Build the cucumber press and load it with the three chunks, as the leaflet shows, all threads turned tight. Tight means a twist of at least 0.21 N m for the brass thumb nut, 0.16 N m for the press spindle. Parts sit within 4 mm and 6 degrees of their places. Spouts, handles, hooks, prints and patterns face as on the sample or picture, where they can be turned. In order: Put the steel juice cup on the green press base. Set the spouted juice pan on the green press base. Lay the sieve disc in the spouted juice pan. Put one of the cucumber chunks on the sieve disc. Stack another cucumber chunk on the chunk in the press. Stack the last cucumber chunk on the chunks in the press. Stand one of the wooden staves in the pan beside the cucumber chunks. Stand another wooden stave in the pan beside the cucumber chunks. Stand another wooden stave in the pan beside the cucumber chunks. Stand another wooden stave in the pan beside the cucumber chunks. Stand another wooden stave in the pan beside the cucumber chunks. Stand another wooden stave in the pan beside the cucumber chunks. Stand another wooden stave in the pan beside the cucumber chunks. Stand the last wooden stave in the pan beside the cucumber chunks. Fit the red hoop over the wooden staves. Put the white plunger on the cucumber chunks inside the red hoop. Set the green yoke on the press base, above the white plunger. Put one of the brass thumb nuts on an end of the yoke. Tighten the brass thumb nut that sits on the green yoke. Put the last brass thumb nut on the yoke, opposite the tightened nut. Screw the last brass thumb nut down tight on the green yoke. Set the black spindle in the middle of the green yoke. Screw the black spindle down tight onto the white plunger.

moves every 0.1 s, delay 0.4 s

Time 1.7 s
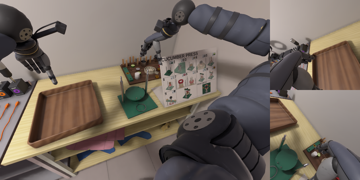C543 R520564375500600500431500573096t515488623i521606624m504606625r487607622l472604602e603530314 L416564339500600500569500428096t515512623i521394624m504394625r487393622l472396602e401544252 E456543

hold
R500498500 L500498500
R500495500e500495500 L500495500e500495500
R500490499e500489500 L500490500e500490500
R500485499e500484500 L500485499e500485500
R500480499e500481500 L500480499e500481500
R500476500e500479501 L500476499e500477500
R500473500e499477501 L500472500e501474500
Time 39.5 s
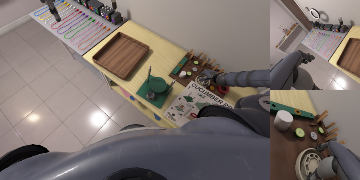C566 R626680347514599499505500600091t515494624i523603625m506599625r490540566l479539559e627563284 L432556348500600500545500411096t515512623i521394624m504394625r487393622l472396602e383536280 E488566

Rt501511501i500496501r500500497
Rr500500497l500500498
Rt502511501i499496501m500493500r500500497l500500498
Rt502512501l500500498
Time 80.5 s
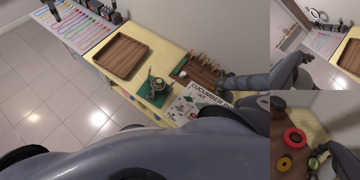C566 R644681312500600500596500474046t515517624i524578626m506577625r490540566l478539559e628563282 L432557348500600500545500411096t515512623i521394624m504394625r487393622l472396602e383536280 E488566

Rt500505500i500494500m500495500
Ri500494500m500495500
Rt500504500i500494500m500495500
Rt501500500i500499500m500498500
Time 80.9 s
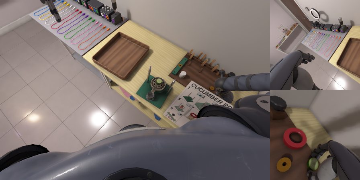C566 R644681312500600500596500474036t515521624i524572626m506572625r490540566l478539559e628563282 L432556348500600500545500411096t515512623i521394624m504394625r487393622l472396602e383536280 E488566

Rt501505499i499498499m500499499
Rt501509498i499497499m500498499r500500497l501500497
Ri499496499
Ri499495499m500496499r500500497
Rr500500497l500500498
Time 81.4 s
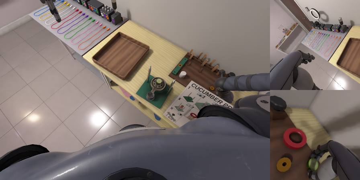C566 R644681312500600500596500474031t515522625i524568626m506568626r490540566l478539559e628563282 L432556348500600500545500411096t515512623i521394624m504394625r487393622l472396602e383536280 E488566

Rt500507499l500500498
R499499500r500500497l500501498
R497495501500499500500
R493490504500498500500i500496499m500497499r500501498l500501498
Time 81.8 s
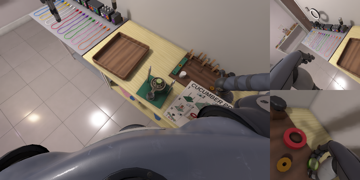C566 R644681312500600500596500474029t515524624i524568626m506568625r490540562l479539556e628563282 L432556348500600500545500411096t515512623i521394624m504394625r487393622l472396602e383536280 E488566

R483486511500495500500
R472485518500491500500
R463485524500488500500r499501499l500501499
R457487527500487500500
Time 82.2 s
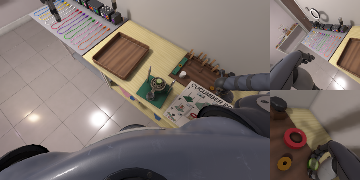C566 R643680312500600500597500475029t515524624i524567625m506568625r490540559l479540554e628563281 L432556348500600500545500411096t515512623i521394624m504394625r487393622l472396602e383536280 E488566

R455488529500486500500
R455489528500486500500
R455489528500486500500
R456488528500486500500e488503520
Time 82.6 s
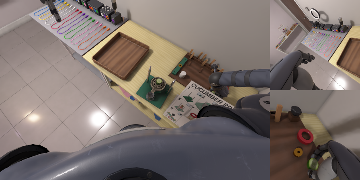C566 R629673322500600500600500490029t515524624i524567625m506568625r490541558l478541552e628561283 L432556348500600500545500411096t515512623i521394624m504394625r487393622l472396602e383536280 E488566

R456488528500486500500
R456488529500486500500
R455489528500486500500
R455489528500486501500
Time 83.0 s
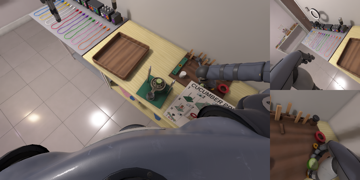C566 R612669332500600500600500509029t515524624i524567625m506568625r490541558l478541552e625563288 L432556348500600500545500411096t515512623i521394624m504394625r487393622l472396602e383536280 E488566

R455488525500486501500
R454488521500485500500e480503521
R451487513501484500500e481500520
R449487502501484500500e482501517
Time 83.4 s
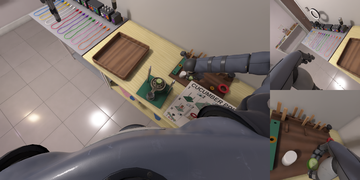C566 R591663346500600500595500532029t515524624i524567625m506568625r490541558l478541552e617566299 L432556348500600500545500411096t515512623i521394624m504394625r487393622l472396602e383536280 E488566

R450487489500485500500e485502513
R452487480500485500500e486503511
R455488474500485500500e486504510
R457490471500486500500e485506510
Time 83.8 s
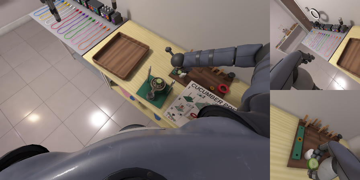C566 R570658352500600500585500552029t515524624i524567625m506568625r490541558l478541552e609567307 L432556348500600500545500411096t515512623i521394624m504394625r487393622l472396602e383536280 E488566

R461494473500488501500e483507510
R467498477499490501500e483508509
R478503484499493500500e487507507
R489506491500496500500
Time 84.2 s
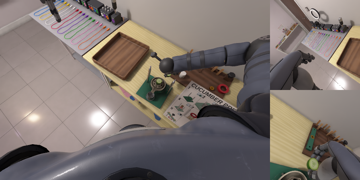C566 R550653342500600501572499569029t515524624i524567625m506568625r490541558l478541552e602568312 L432556348500600500545500411096t515512623i521394624m504394625r487393622l472396602e383536280 E488566

R496505497
hold
hold
hold
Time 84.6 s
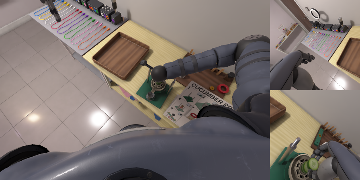C566 R540653335500600500564500577029t515524624i524567625m506568625r490541558l478541552e597571315 L432556348500600500545500411096t515512623i521394624m504394625r487393622l472396602e383536280 E488566

R501501500
R501502500
R501503500
R501504500
R500504500
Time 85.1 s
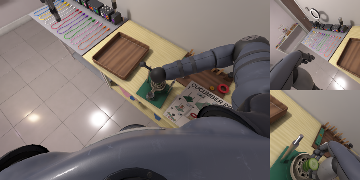C566 R540654335500600500564500577029t515524624i524567625m506568625r490541558l478541552e596572315 L432556348500600500545500411096t515512623i521394624m504394625r487393622l472396602e383536280 E488566

R500503500t501506499i500497499m500498499r500501500
Rt500502500i500499500m500499500
Rt500499500i500501500m500501500r500499500
R500500500t500498500i500502500m500502500r500499500
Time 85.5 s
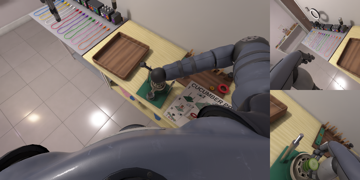C566 R540655335500600500564500577029t515524624i524567625m506568625r490541558l478541552e596572315 L432556348500600500545500411096t515512623i521394624m504394625r487393622l472396602e383536280 E488566

Rt500497500i500503500m500504500
Rt500496500i500504500m500504500
Rt500496500i500506500m500506500r500500503l500499502
Rm500504500r500500504l501497503
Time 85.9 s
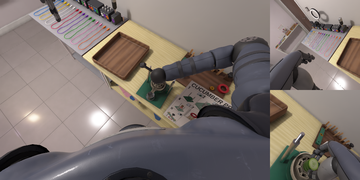C566 R540656335500600500564500577032t514522625i524569625m506569625r490541558l478541552e596573315 L432556348500600500545500411096t515512623i521394624m504394625r487393622l472396602e383536280 E488566

Ri499503500l501498504
Rt501500500r500500502l501499503
Rr500500502
Rr500500502l500500502
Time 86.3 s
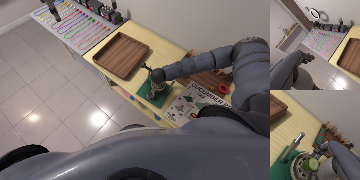C566 R540656335500600500564500577042t514518625i524575625m506575625r490541560l478540554e596573315 L432556348500600500545500411096t515512623i521394624m504394625r487393622l472396602e383536280 E488566

Rr500500502
Rr500500502l500500502
Rr500500502
R500499500
R500495500r500499501
R500490500
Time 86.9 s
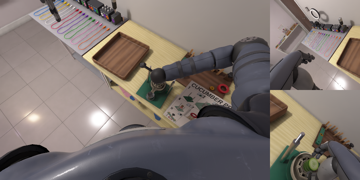C566 R540656335500600500564500577043t515518625i523576625m506576625r490541564l479539558e596573315 L432556348500600500545500411096t515512623i521394624m504394625r487393622l472396602e383536280 E488566

R500483499
R500478499
R500480500
R500486500
R500493500
